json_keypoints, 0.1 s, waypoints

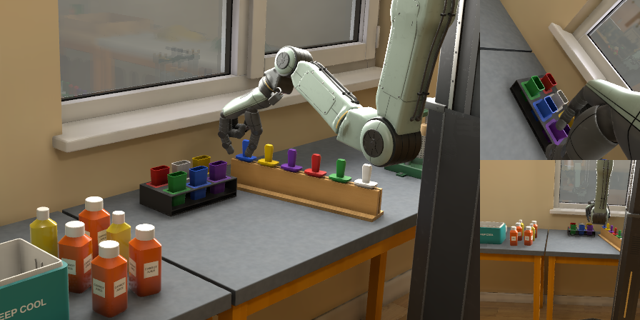R 171 -494 156, -8 -10 -99, 61 -79 3, 15, tips 20 32 148, 21 79 150, 8 53 89, -14 48 79. Base. Camera 1183 1103 702, -51 -81 -29, -85 53 3
{"arm": {"points": [181.0, -481.7, 275.3, 160.4, -480.3, 155.9, 181.7, -507.7, 156.9], "thumb": [19.8, 32.1, 148.4], "index": [20.5, 79.2, 149.8], "middle": [7.6, 52.8, 89.0], "ring": [-13.8, 48.1, 79.4]}, "base": [0.0, 0.0, 0.000]}

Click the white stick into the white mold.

{"arm": {"points": [143.6, -460.3, 277.4, 124.5, -450.4, 157.9, 138.4, -484.3, 158.5], "thumb": [19.7, 31.0, 148.4], "index": [20.4, 80.9, 149.7], "middle": [7.3, 52.9, 89.3], "ring": [-14.0, 48.2, 79.9]}, "base": [0.1, 0.0, 0.000]}
